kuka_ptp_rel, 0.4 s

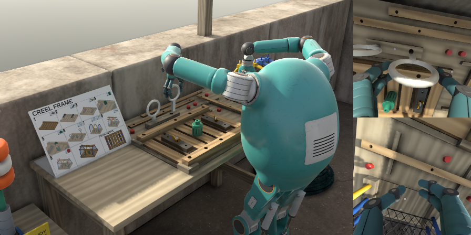R joints 86 61 -74 100 91 -84 19, 475 -202 126, 0 0 -100, 79 61 0, 26, tips 0 -22 145, 12 21 146, -12 21 147. L joints 96 44 -81 62 -82 85 -32, 594 185 152, 0 0 -100, 35 -94 0, 86, tips 0 57 145, 12 -50 146, -12 -42 147. Torso joints 478. Base. Camera -1063 1175 955, 77 -46 -44, -52 -85 0

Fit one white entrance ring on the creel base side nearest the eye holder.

R: PTP_REL {A1 0.12, A2 -0.01, A3 0.04, A4 -0.01, A5 0.01, A6 -0.07, A7 0.03}
R: GRIP(25.7)
L: PTP_REL {A1 2.84, A2 3.10, A3 -1.29, A4 18.52, A5 1.32, A6 -1.47, A7 15.84}
L: GRIP(69.9)
L: SET_thumb({thumb_x 0.0, thumb_y -3.5, thumb_z 0.5})
L: SET_index({index_x 0.0, index_y 2.8, index_z 0.0})
L: SET_middle({middle_x 0.0, middle_y 2.2, middle_z 0.3})
